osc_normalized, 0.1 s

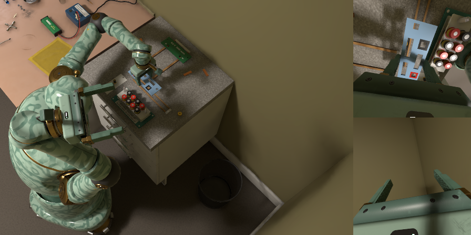R 349 -234 745, 99 3 10, 3 -100 -2, 110. L 485 252 93, 1 1 -100, -86 -50 -2, 59. Base. Camera 378 -656 1508, 13 43 -89, 98 -22 4

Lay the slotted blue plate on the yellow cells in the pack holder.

[0.000, 0.000, 0.000, 0.000, 0.000, 0.000, -1.00, -0.100, -0.124, 0.002, 0.000, 0.000, 0.000, 0.09, 0.000, 0.000, 0.000]
